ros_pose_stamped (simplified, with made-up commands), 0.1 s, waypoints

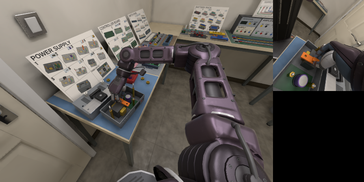R 436 -140 98, 0 0 -100, -39 92 0, 9, tips 12 27 104, 21 47 106, 6 50 105, -9 34 52, -17 33 47. Base. Head -31 46. Camera 121 -44 483, 60 -36 -72, -51 -86 0
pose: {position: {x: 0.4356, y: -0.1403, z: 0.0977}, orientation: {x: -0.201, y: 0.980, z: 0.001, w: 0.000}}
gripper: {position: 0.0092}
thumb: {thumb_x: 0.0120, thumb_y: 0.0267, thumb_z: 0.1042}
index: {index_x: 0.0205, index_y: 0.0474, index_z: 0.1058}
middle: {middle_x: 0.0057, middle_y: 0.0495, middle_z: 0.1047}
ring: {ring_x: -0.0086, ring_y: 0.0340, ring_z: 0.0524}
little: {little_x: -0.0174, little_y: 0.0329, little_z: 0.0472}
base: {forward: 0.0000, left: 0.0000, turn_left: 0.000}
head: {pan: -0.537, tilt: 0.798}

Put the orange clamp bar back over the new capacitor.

pose: {position: {x: 0.4574, y: -0.1843, z: 0.1035}, orientation: {x: -0.202, y: 0.979, z: -0.001, w: -0.002}}
gripper: {position: 0.0000}
thumb: {thumb_x: 0.0142, thumb_y: 0.0419, thumb_z: 0.0994}
index: {index_x: 0.0187, index_y: 0.0398, index_z: 0.1032}
middle: {middle_x: 0.0052, middle_y: 0.0439, middle_z: 0.1025}
ring: {ring_x: -0.0085, ring_y: 0.0339, ring_z: 0.0496}
little: {little_x: -0.0174, little_y: 0.0329, little_z: 0.0450}
base: {forward: 0.0001, left: -0.0002, turn_left: 0.000}
head: {pan: -0.525, tilt: 0.799}
